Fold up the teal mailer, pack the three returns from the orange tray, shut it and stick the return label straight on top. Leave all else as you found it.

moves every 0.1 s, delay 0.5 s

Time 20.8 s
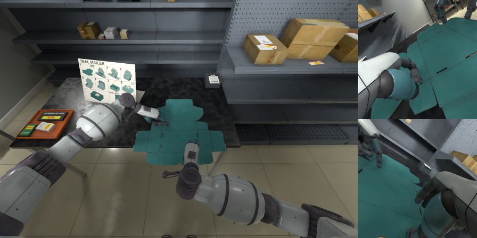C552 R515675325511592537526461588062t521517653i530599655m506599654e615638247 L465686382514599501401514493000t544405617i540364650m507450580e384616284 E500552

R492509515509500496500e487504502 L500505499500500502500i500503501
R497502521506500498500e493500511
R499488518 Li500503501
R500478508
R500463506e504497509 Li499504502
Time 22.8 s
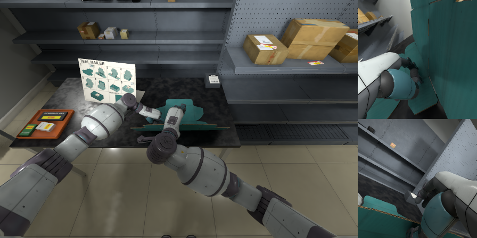C552 R500634354519582553528443578061t522517653i530599655m506599654e582647263 L466688383517599500401517496000t544405617i541363649m507450580e388617286 E500552

R500539477t500500501e508504476
R500539480499500500500e507503479 Li500505501
R501542485497500501500t500499500e506503482 Li500504501
R501541491497500501500e504502485 L499504499i500505502
R500527496498500501500t499499499e502501492 L499497500i500506502
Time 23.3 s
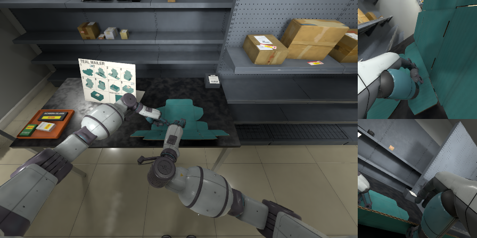C552 R500647339521579558526438574060t522519653i530599655m506599654e587649252 L465688384517599500401517496000t544405617i540363650m507450580e388618287 E500552

R500510499 L500489497
R500501500499500500500 L503482485500499500500
R500499500t500499500 L506480471501499496500i500499500
L509490460501498494500i500496499
L510502458500497493500i500496499e479508465
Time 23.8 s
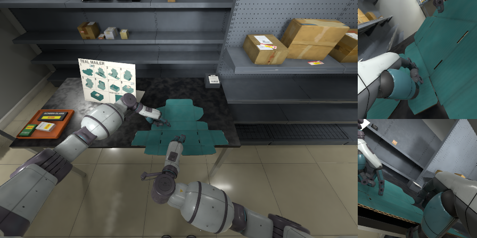C552 R500668330520580556527440576061t522518653i530599655m506599654e591651241 L465688383516599500401516496000t544405617i540364650m507450580e388617287 E500552

L510514467500497494500i500497499
L508522479500498496500
L508527488
R500500502499500501500 L507527491500499498500
R501497513494500502500 L505523493
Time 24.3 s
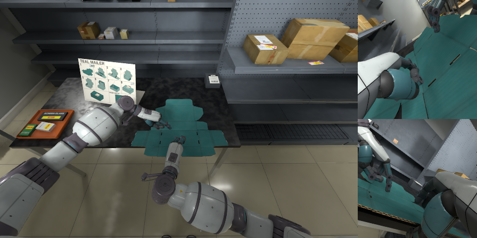C552 R500668330520581556527441576062t521517653i530599655m506599654e591651241 L469682369522598502403522493000t544405617i540365650m507450580e378619275 E500552

R501493525488500504500t501502500 L502518495i501506502
R501492533486501505500t501504500e490498521 Li502508503
R501497534487501505500t502505501e490498522 Lt501501502
R502501535489500505500t505509501e491497521 Li503508503
R501506534490500505500t507513501e491498519 L502509497i504509504
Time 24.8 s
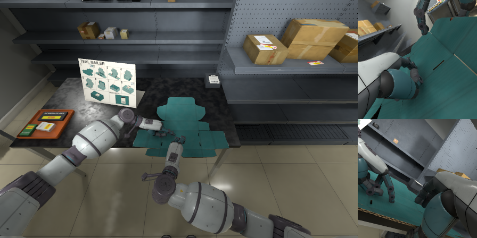C552 R500668332519582553527443578065t520514653i530599655m506599654e591651242 L473690363530595503405530491000t544404616i539358647m507450580e379624268 E500552

R501509532490501505500t508515500e491497518 Li504510504
R501513528490501504500t508517500 Li505510504
R501510519494500503500t507515499 Li504512504
R501504506498500502500t506514499 Li504513505
R502496491499501501500t508517499 Li504513505
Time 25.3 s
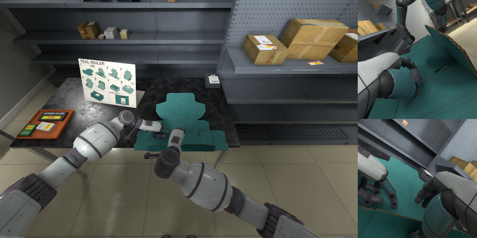C552 R500669346512593534531464588071t517508653i530599655m506599654e587650252 L473691363530595503405530490000t545404617i538359647m507450580e380625267 E500552

R502490478498500501500t508517499 Li504514505
R505493471495496501500e515500487
R510501471493492502500t502505500e526496487 Li503514504
R515509473492488502500t500501500
R517514477492485502500t498497501 Li503515505
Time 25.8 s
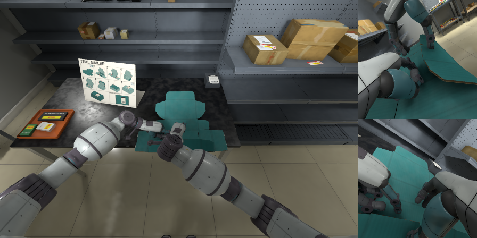C552 R500672351508597523532476592065t520514653i530599655m506599654e584649256 L473691363529596503405529489000t545405617i539361648m507450580e380625268 E500552

R515520490497484501500t497495501 Li502515505
R513526502502485500500t496492500 Li502515505
R509528507505488500500t496492500e529488494 Li502515504
R506525507504492500500e520491496 Li502516505
R503522505
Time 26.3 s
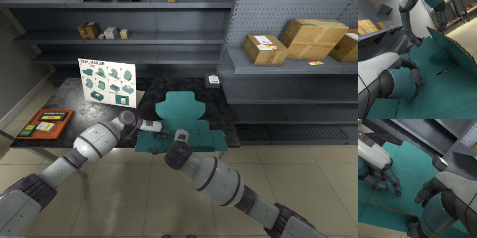C552 R505672336503599512517487598052t526527653i530599655m506599654e598647247 L473691363530595503405530489000t545405617i541362649m507450580e379625267 E500552

R501517503501499501500 Li501516505
R501518500m500502501
hold
R501516501i500502501m500502502
Rm500502502
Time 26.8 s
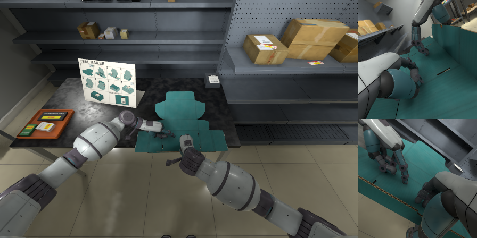C552 R509683338501598518500482598060t522517653i530598655m506598654e609643244 L473691363530595503405530489000t545405617i541363649m507450580e379625267 E500552

Ri500503501 L498507499i502516504
Rm500503503 L499498499
L496488501500502504500
L480485510501501501500i502514504
Ri501504500m501504503 L464486520501500496500i500506502
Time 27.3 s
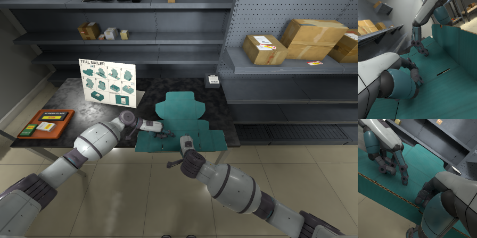C552 R509684339499597522500478597061t521517653i529598654m506598653e610643243 L473691363530595503405530489000t545405617i540363649m507450580e380625268 E500552

L455490524501498493500i499491498
L455492525500498491500i498486496e494495501
L456496525500497492500i498488496e497495504
Rm500506504 L457500527501497494500i499494498
Ri500500501 L458506527501497496500
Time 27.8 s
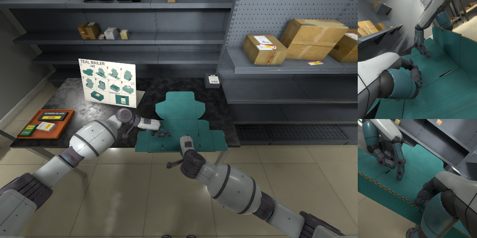C552 R509684338499597523500477597061t521517653i529598655m506598654e610643243 L466685366531595504405531490000t545405617i542380654m507450580e376622268 E500552

Ri500498500m500507505 L459511527500497497500i500499500
Rm500507505 L466515524500497497500
Ri499497500m500508505 L473519521500498498500
L486524515500499499500
Rm500509505 L498524511500499500500
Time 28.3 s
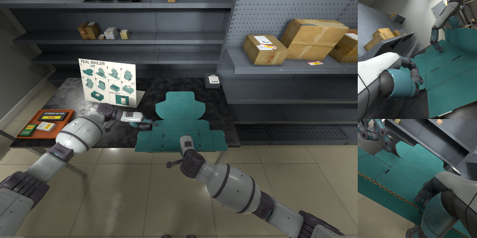C552 R509684339500598522500478598062t521517653i530602655m506597653e610643243 L444683378542590507411543486000t545405617i540364650m507450580e376621270 E500552

L512518505
Ri500499499m500510505 L520508503e505503501
Rm500511505 L524504501t499500500e503503499
L524501501500500500500e502504497
Rm500511505 L519491496500500499500t500501501
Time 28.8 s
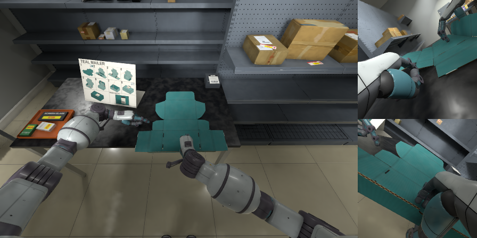C552 R509684339500597522500478597061t521517653i530600655m506597654e610643243 L433692387547588509414547483000t545405617i540364650m507450580e384621279 E500552

L515478490t500501501i501498499
Rm500512505 L513469489500500502500i501498499
L517470490499500505500i501498499
L524475497498500509500i501498499
Rm500512504 L529482503497500511500
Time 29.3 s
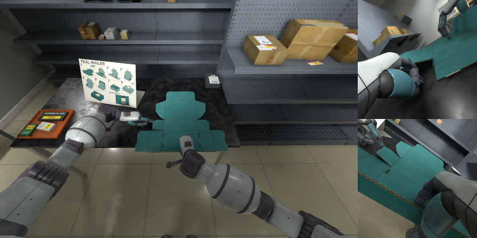C552 R509683338500597522500478597061t521517653i530599654m506598654e610643243 L443692386547588508414548483000t544404617i539365650m507450580e386623278 E500552

L534493510497500512500e503488520
Rm500513504 L533503513498500511500i500497499e511491525
L532513513498500510500
L529520510498500508500
L522524507
